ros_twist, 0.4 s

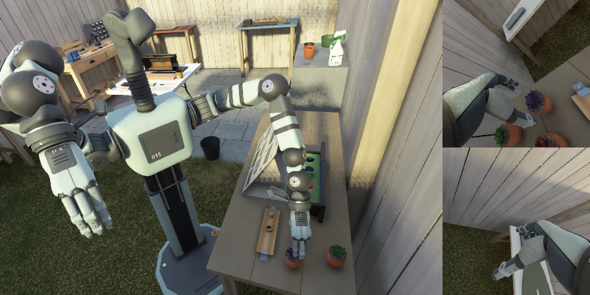R 499 -212 1395, 0 0 -100, 100 0 0, 81, tips 13 -10 103, 18 89 104, 3 90 105, -11 90 102. L 577 203 977, -1 -1 -100, -80 60 0, 71, tips 13 3 104, 20 -81 106, 5 -81 105, -8 -34 55. Base. Camera 857 -151 1693, -71 37 -60, 53 84 -12

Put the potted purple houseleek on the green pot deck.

right_twist: {linear: {x: -0.001, y: 0.001, z: 0.000}, angular: {x: 0.00, y: 0.00, z: 0.00}}
right_gripper: {position: 0.081}
right_thumb: {thumb_x: 0.000, thumb_y: 0.000, thumb_z: 0.000}
right_index: {index_x: 0.000, index_y: 0.000, index_z: 0.000}
right_middle: {middle_x: 0.000, middle_y: 0.000, middle_z: 0.000}
right_ring: {ring_x: 0.000, ring_y: 0.000, ring_z: 0.000}
left_twist: {linear: {x: 0.010, y: -0.019, z: -0.006}, angular: {x: 0.01, y: 0.02, z: 0.04}}
left_gripper: {position: 0.071}
left_thumb: {thumb_x: 0.000, thumb_y: 0.000, thumb_z: 0.000}
left_index: {index_x: 0.000, index_y: 0.000, index_z: 0.000}
left_middle: {middle_x: 0.000, middle_y: 0.000, middle_z: 0.000}
left_ring: {ring_x: 0.000, ring_y: 0.000, ring_z: 0.000}
cmd_vel: {linear: {x: 0.000, y: 0.000}, angular: {z: 0.000}}
